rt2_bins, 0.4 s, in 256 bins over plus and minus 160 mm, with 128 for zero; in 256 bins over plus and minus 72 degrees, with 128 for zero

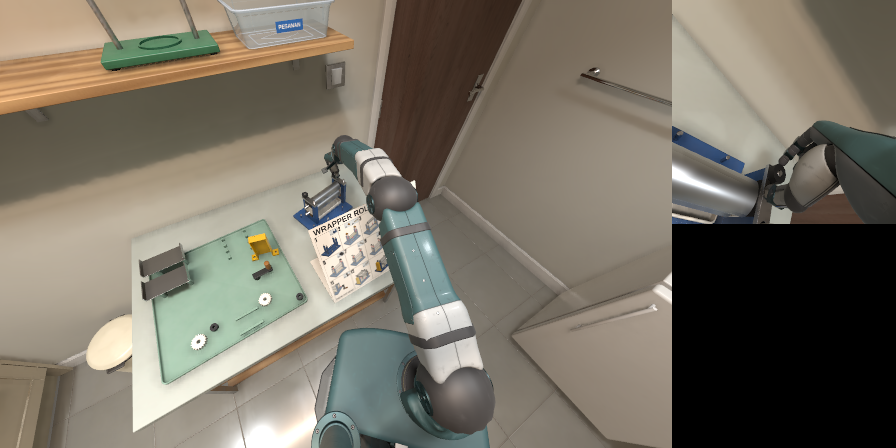R 750 356 159, 11 -13 -98, 77 64 0, 19, tips 15 23 124, 16 71 126, 7 44 72. Base. Camera 13 189 803, 59 13 -80, 21 -98 0

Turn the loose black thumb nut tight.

0 126 129 128 102 104 167 206 128 128 128 128 128 128 128 128 128 128 128 128
